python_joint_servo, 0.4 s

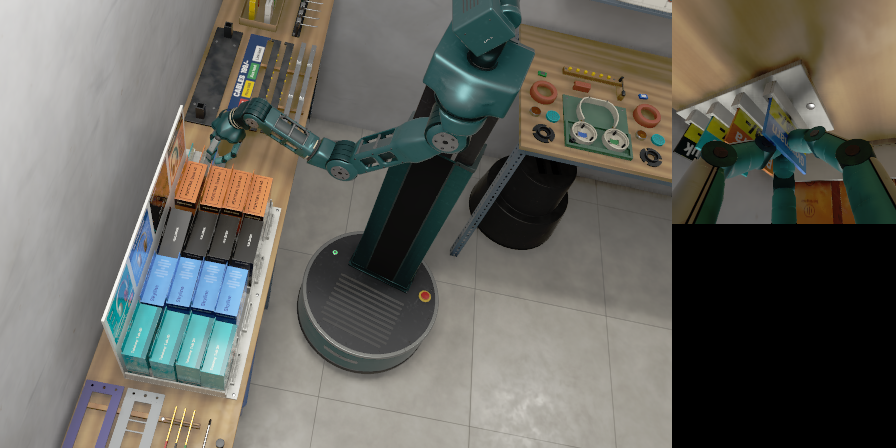R joints 84 33 78 -10 -71 -123, 185 -573 45, 42 -21 -88, 63 77 11, 1, tips 0 -6 151, 10 6 152, -7 4 152. Torso joints 694. Base. Camera 1152 6 1594, -52 -10 -85, -42 90 15
arm.servo_j([1.458, 0.579, 1.369, -0.167, -1.238, -2.154])
arm.gripper.move(0.001)
arm.move_thumb(0.000, -0.006, 0.151)
arm.move_index(0.010, 0.006, 0.152)
arm.move_middle(-0.007, 0.004, 0.152)
torso.move(0.694)
base.move(0.000, 0.000, 0.000)

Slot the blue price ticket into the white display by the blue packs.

arm.servo_j([1.458, 0.588, 1.397, -0.164, -1.274, -2.161])
arm.gripper.move(0.000)
arm.move_thumb(0.000, 0.003, 0.146)
arm.move_index(-0.004, -0.002, 0.144)
arm.move_middle(0.006, -0.004, 0.143)
